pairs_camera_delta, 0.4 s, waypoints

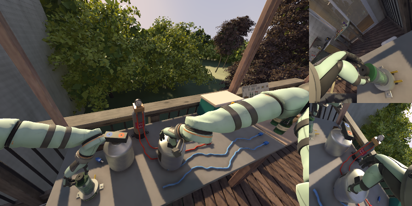R 58 182 452, -2 85 53, -55 -45 70, 63, tips 12 1 104, 20 77 105, 5 77 106. L -323 321 446, -2 85 53, 71 -36 60, 34, tips 13 -16 104, 20 -63 106, 6 -62 106. Base. Camera 666, 1 -85 -53

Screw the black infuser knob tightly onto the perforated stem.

R: position x=+0 y=+0 z=+0 grip=-1 thumb thumb_x=+0 thumb_y=+0 thumb_z=+0 index index_x=+0 index_y=+0 index_z=+0 | L: position x=+1 y=+0 z=+1 rotation rx=+0.5 ry=-41.2 rz=-26.2 grip=+1 thumb thumb_x=+0 thumb_y=+0 thumb_z=+0 index index_x=+0 index_y=+0 index_z=+0 middle middle_x=+0 middle_y=+0 middle_z=+0
